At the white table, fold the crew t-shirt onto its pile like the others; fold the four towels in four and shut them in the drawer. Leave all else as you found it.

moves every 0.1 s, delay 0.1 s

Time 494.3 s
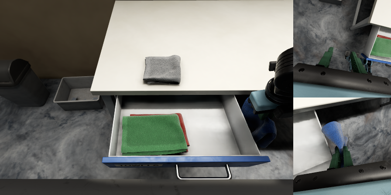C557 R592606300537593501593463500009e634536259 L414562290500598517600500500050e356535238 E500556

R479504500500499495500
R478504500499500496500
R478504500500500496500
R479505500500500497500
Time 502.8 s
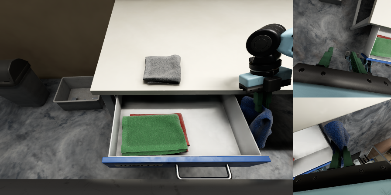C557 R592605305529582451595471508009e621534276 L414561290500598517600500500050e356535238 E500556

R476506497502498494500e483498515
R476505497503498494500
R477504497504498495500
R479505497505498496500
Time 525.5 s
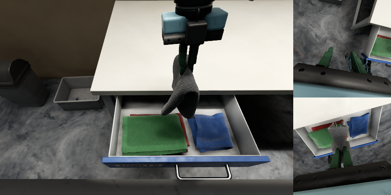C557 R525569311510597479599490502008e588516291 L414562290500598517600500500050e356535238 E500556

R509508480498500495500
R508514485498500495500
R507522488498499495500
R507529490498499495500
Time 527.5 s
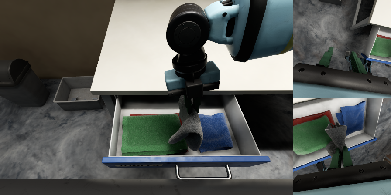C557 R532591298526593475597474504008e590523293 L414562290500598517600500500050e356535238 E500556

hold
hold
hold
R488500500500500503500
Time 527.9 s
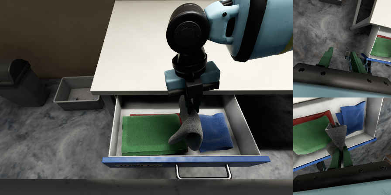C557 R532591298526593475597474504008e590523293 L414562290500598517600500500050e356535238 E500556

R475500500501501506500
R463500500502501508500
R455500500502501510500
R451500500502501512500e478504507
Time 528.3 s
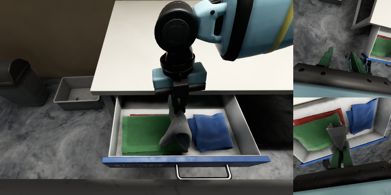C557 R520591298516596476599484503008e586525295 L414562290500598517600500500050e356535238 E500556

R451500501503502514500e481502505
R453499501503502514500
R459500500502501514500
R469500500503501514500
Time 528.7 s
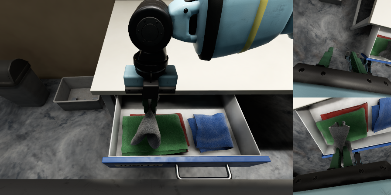C557 R499591298498598480600503501008e576526298 L414562290500598517600500500050e356535238 E500556

R480501500503502513500
R490506500502502512500
R497513499502501511500
R500519499502501510500
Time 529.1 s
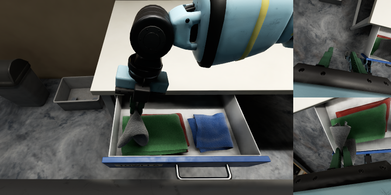C557 R492593298479596483598521499008e577531298 L414562290500598517600500500050e356535238 E500556

R501521499502501509500e517515498
R505518499502501508500e520510496
R510512498503501507500e523508494
R516509498503501506500
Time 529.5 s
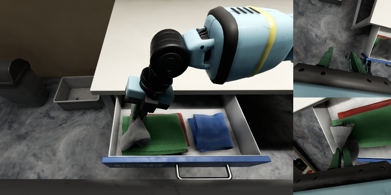C557 R493601297467594487595533499008e585537297 L414561290500598517600500500050e356536238 E500556

R522510498503501505500
R524509499503501505500
R523509499503501504500
R521510499503501503500
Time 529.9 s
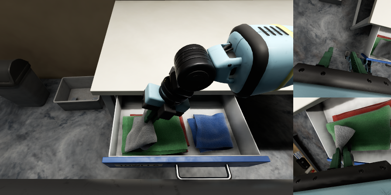C557 R502605297460591492592540499008e597541293 L414562290500598517600500500050e356535238 E500556

R520511499503500503500
R519513499503500503500
R518513499503501503500e520505487
R516510499503501503500
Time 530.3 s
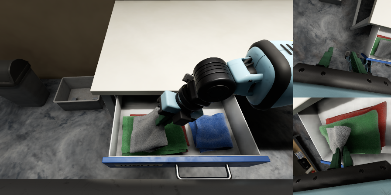C557 R511610296456590496590544500008e608544287 L414562290500598517600500500050e356535238 E500556

R512507500503501502500
R506504500
hold
hold
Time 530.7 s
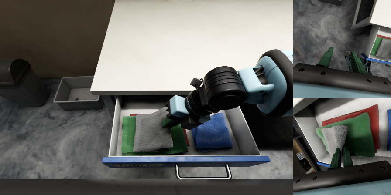C557 R515613296455589500589545501008e613546284 L414562290500598517600500500050e356535238 E500556

hold
R503504500
R507509500
R510513499500500500500
R510514500
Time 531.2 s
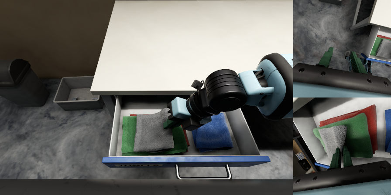C557 R517615296455589500589545501008e614547283 L414562290500598517600500500050e356535238 E500556

R510515500500500499500
R509515500
R507513500500500498500
R506512500500500496500
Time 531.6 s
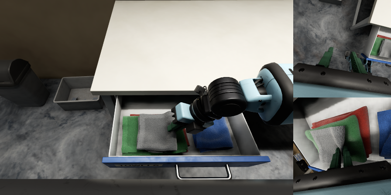C557 R521622296456590500590544500008e617550281 L414562290500598517600500500050e356535238 E500556

R504510500500500495500
R503507500500500495505
R502504500
R501500500500500498507
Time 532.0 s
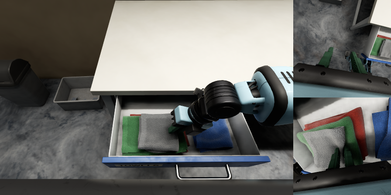C557 R523626296462593499593538500013e615551282 L414562290500598517600500500050e356535238 E500556

R501498500
R500497500501499499510
R500497500
R500498500500500500500
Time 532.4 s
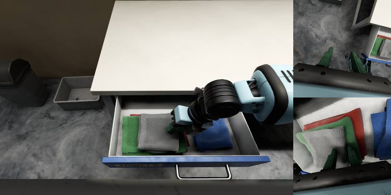C557 R523625296464593500593536501030e615550282 L414562290500598517600500500050e356535238 E500556

R500499500
hold
hold
R501494499500500498503e499492502 L501501500500502500500
R503487499500500497504e498487502 L502501500499504501500
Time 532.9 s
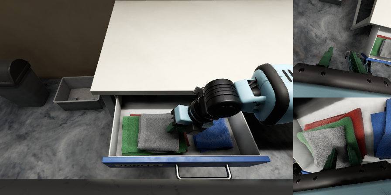C557 R523624296464593500593536501030e615550282 L414562290500598517600500500050e356535238 E500556

R504482500500500497500 L503502500499506501500
R505479500500500496500 L504502501499507501500
R506478499500500496500 L505502501499508501500
R508477499500500496504 L505502501499509502500
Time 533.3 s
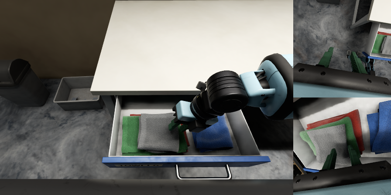C557 R525617296468595500595532501034e614544282 L415562291500599516600501492050e356535240 E500556

R511476499500500496500 L506503500499509502500
R514475499500500495500 L507504500499510501500
R519474498501500495500 L508505501498511501500
R525473498502500496504e516481482 L510506501498512501500e501499506
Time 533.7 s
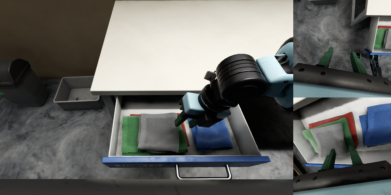C557 R529606295475597500597525501038e617538280 L418564291500599515598503478050e357535242 E500556

R529473498502500496500 L513508501498514501500e504499511
R531473497502500495500 L515509501499516501500
R531476497503500495500 L517511502499517500500
R530479498502500496503 L519512502498518499500
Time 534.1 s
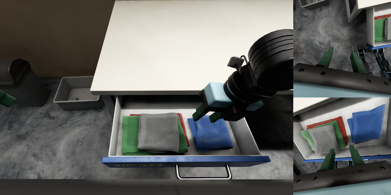C557 R541595294481598503598519501042e625530271 L423567291501599512591504458050e359534247 E500556

R529481498502500497500 L519512501499518499500
R528482498502501497500 L520512501499517499500
R528484498502501496500 L520513501499517499500
R528485498502500496500 L520513502499518498500
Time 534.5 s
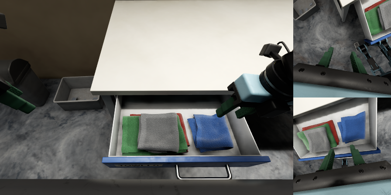C557 R554586293486599507599514501045e633530260 L431572292505599509576502435050e362535253 E500556

R530486498502500497500 L520514502499518498500
R532486498502500497503 L521513502500518498500
R533486498502500497500 L521513501500517497500e508503514
R534486498502500497500 L521514501500517497500e508502513
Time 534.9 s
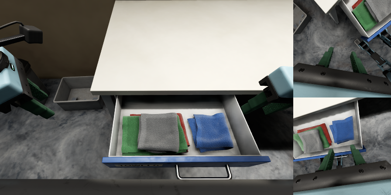C557 R567580292490599510600509502048e639532248 L440578293510599506556500417050e365537260 E500556

R536486498502501497500 L521514502501518497500
R537487498502501497500 L521514502501518497500
R538487498502500497500 L521513501501517497500
R536487499502500497500 L520513501501516497500
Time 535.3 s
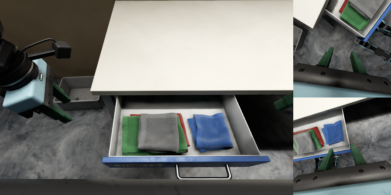C557 R583574291494599513600506501048e643536236 L449585294515599503532498405050e369540266 E500556

R534488499502500497500 L519512501501516497500
R532489499502500497503 L517511501501514498500
R526491498 L514509501502511498500
R519493499501501498500 L511507501501508498500
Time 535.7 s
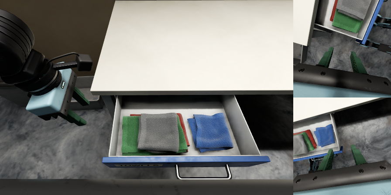C557 R598568290498599517600502501051e645541226 L458590294519598501509499400050e374543272 E500556

R510496499 L506504501500505499500
R503499500
hold
hold
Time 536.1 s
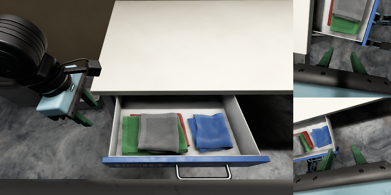C557 R603567290500598517600500501051e646542223 L461592295521598500501500400050e376544274 E500556

L500503497500500497503
L502506495500500494504
L503509493500500492500
L504511492501500491500
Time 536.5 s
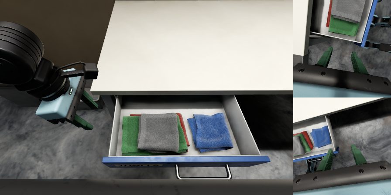C557 R603567290500598517600500501051e646542224 L461594293526597500501500400054e374546272 E500556

L504513491501500490500
L504514490500500489503
L504514490500500488500
L504513490500500488500e488507480
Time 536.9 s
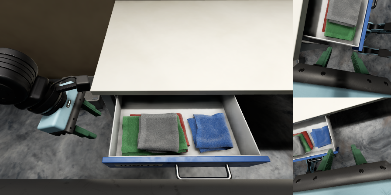C557 R603567290500598517600500501051e646542224 L463599289541591500501500400057e369551265 E500556

L504512491500500489500
L504511492499500491503
L503509493499500493500
L502507495500499494500
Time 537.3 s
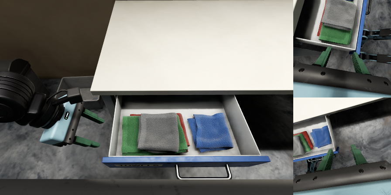C557 R603566289500598517600500501051e646542224 L465604286554584500501500400060e364554258 E500556

hold
L500501499
hold
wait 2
B498497500
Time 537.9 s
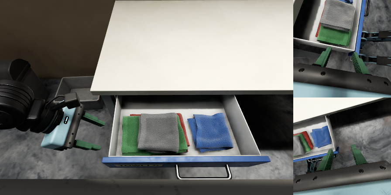C557 R603566289500598517600500501051e646542224 L465606284557582501501500400060e363556255 E500556

B494492500
B488487500
B484483501
B480478501
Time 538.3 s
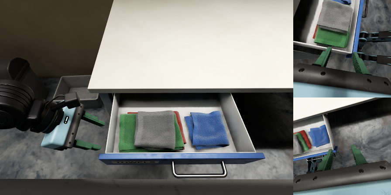C557 R603566289500599517600500501051e645542224 L465606284557582501501500400060e362555256 E500556

B476473501
B473470500
B471468501
B469466501
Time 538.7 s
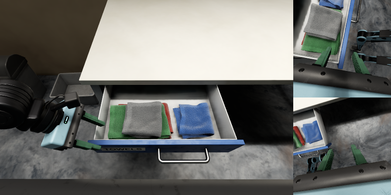C557 R603566289500598517600500501051e644542225 L465606284557582501501500400060e361556256 E500556

B468464501
B467463501
B467463501
B468464501
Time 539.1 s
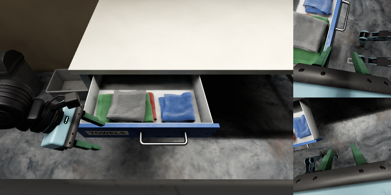C557 R603567290500598517600500501051e643542225 L465606285557582501501500400060e360556257 E500556

B469466501
B471468501
B474471500
B478475500
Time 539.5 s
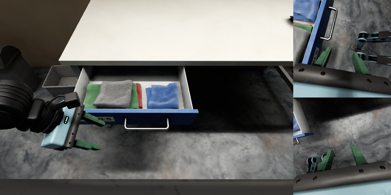C557 R603566290500598517600500501051e644542225 L465606285557582501501500400060e361556257 E500556

B481479501
B485483501
B489488500
B494493500
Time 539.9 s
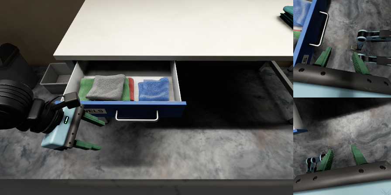C557 R603567290500598518600500501051e645542225 L465606285557582501501500400060e362556256 E500556

hold
hold
hold
hold
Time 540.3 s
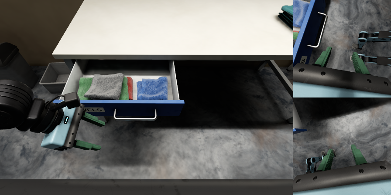C557 R603566289500598517600500501051e646542223 L465606284557582501501500400060e363556255 E500556

hold
L506501503501500504496
L511502506502500508493
L516503508503499511500
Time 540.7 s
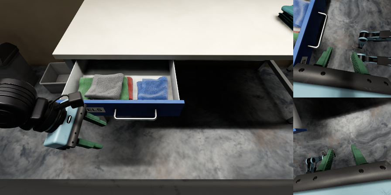C557 R603566290500598517600500501051e646542224 L467606285554584502501501400053e364556257 E500556

L520504509504499513495
L522504510505499515500
L523504510505499516497
L522504511505499516500
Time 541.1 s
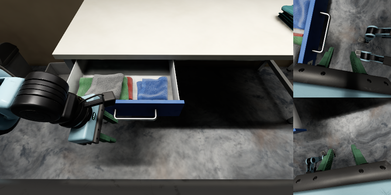C557 R603566289500598517600500501051e646542224 L475608289536593507502507400045e377556274 E500556

L521504511505499514496
L517505510506499512500e539493526
L513506510507499510500e533494519
L509507509508499507500e525496513
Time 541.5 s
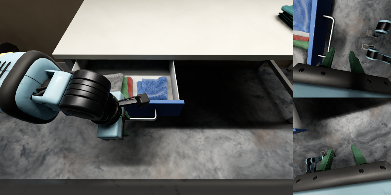C557 R603567290500598517600500500051e645542224 L484610294517597516501516401041e396554289 E500556

L507507508509499505495e519500509
L505508508511499504500e517502507
L504510508513499504500
L504511507515499504500
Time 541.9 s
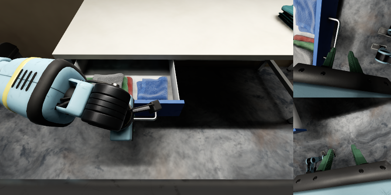C557 R603566289500598517600500501051e646542224 L487613298508595530501530405036e406554294 E500556

L504511507515499503497
L504511507515499503500
L504510506515499502500
L503509505515499502500
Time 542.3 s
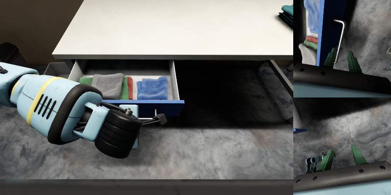C557 R603566289500598517600500501051e646542224 L488618301503586551501551414033e414557296 E500556

L502508505513499502496
L502506504510499501500
L502505503507500501500
L501503502504500501500
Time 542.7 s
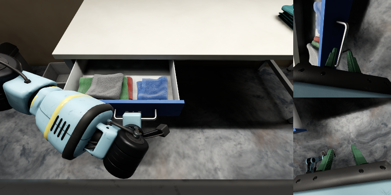C557 R603566289500598517600500501051e645542224 L489621303500576565500565424029e420561297 E500556

hold
hold
hold
L500503503
L500508507e499499500
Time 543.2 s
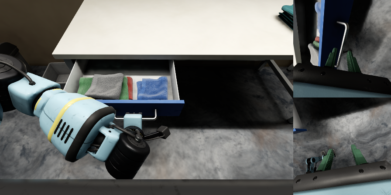C557 R603566289500598517600500501051e646542224 L489621303500574567500567426029e422562297 E500556

L500512510
L500513512
L500514512
L500513512
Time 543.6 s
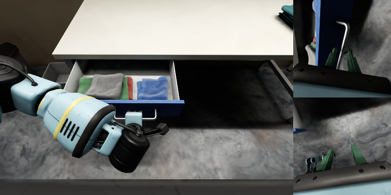C557 R603566289500598517600500501051e645542224 L489627308500574567500567426029e421563297 E500556

L500510509
L500507506
L499504503
hold
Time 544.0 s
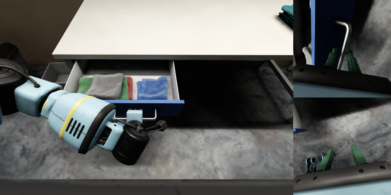C557 R603566289500598517600500501051e645542224 L489631312500574567500567426029e420564297 E500556

L500500500
L500499500500500500493
hold
L500500500500500500492
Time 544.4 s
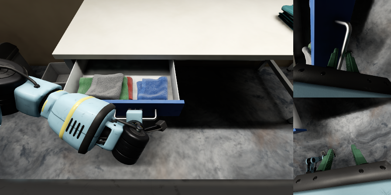C557 R603566289500598517600500501051e645542224 L489631312500574567500567426022e420564297 E500556

hold
L500500500500500500495
hold
L500500500500500500494
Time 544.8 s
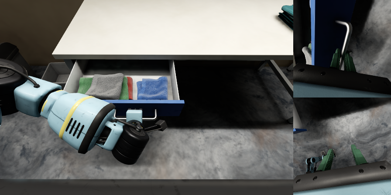C557 R603566289500598517600500501051e646542224 L489631312500574567500567426012e420564296 E500556

L500500500500500500494
L500500500500501500494
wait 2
L500500501
L500500502
L500500506
L500500509
L500500513
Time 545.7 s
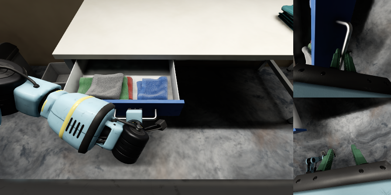C557 R603566289500598517600500501051e646542224 L489631312500574567501567426012e420564297 E500556

L500500514
L501500516e500493501
L501501518
L501501520
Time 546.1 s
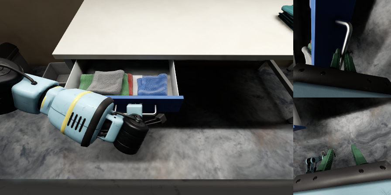C557 R603566290500598517600500501051e646542224 L489631318500575567501567425012e419563297 E500556

L501501521
L501501522
L501501523
L501501524
